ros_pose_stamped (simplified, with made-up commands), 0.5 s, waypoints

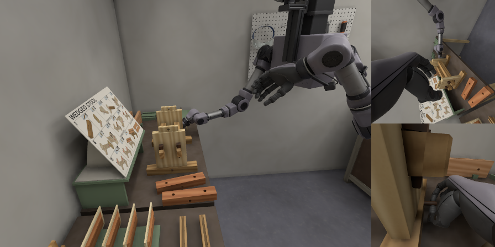R 692 -313 811, 49 35 -80, 77 -59 22, 2, tips 15 33 108, 22 55 110, 5 45 63, -12 42 56, -28 40 51. L 525 277 1204, 67 -25 -70, 35 94 0, 46, tips 15 -16 124, 23 -77 125, 5 -77 125, -14 -78 122, -35 -78 109. Base. Camera 1017 775 1416, -34 -85 -40, -92 39 -5
right_pose: {position: {x: 0.6915, y: -0.3127, z: 0.8114}, orientation: {x: -0.835, y: -0.449, z: -0.315, w: 0.038}}
right_gripper: {position: 0.0016}
right_thumb: {thumb_x: 0.0154, thumb_y: 0.0335, thumb_z: 0.1082}
right_index: {index_x: 0.0216, index_y: 0.0553, index_z: 0.1098}
right_middle: {middle_x: 0.0050, middle_y: 0.0449, middle_z: 0.0628}
right_ring: {ring_x: -0.0117, ring_y: 0.0420, ring_z: 0.0555}
right_little: {little_x: -0.0277, little_y: 0.0398, little_z: 0.0507}
left_pose: {position: {x: 0.5246, y: 0.2774, z: 1.2042}, orientation: {x: 0.166, y: 0.907, z: -0.068, w: 0.380}}
left_gripper: {position: 0.0463}
left_thumb: {thumb_x: 0.0148, thumb_y: -0.0160, thumb_z: 0.1243}
left_index: {index_x: 0.0232, index_y: -0.0772, index_z: 0.1255}
left_middle: {middle_x: 0.0050, middle_y: -0.0774, middle_z: 0.1252}
left_ring: {ring_x: -0.0135, ring_y: -0.0778, ring_z: 0.1216}
left_little: {little_x: -0.0345, little_y: -0.0778, little_z: 0.1092}
base: {forward: 0.0000, left: 0.0000, turn_left: 0.000}

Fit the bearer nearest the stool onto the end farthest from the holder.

right_pose: {position: {x: 0.6915, y: -0.3128, z: 0.8114}, orientation: {x: -0.835, y: -0.449, z: -0.315, w: 0.038}}
right_gripper: {position: 0.0101}
right_thumb: {thumb_x: 0.0153, thumb_y: 0.0282, thumb_z: 0.1081}
right_index: {index_x: 0.0226, index_y: 0.0629, index_z: 0.1098}
right_middle: {middle_x: 0.0050, middle_y: 0.0448, middle_z: 0.0692}
right_ring: {ring_x: -0.0117, ring_y: 0.0408, ring_z: 0.0624}
right_little: {little_x: -0.0267, little_y: 0.0377, little_z: 0.0564}
left_gripper: {position: 0.0462}
left_thumb: {thumb_x: 0.0149, thumb_y: -0.0159, thumb_z: 0.1243}
left_index: {index_x: 0.0233, index_y: -0.0770, index_z: 0.1255}
left_middle: {middle_x: 0.0050, middle_y: -0.0777, middle_z: 0.1249}
left_ring: {ring_x: -0.0133, ring_y: -0.0778, ring_z: 0.1217}
left_little: {little_x: -0.0342, little_y: -0.0773, little_z: 0.1096}
base: {forward: 0.0001, left: 0.0002, turn_left: 0.000}
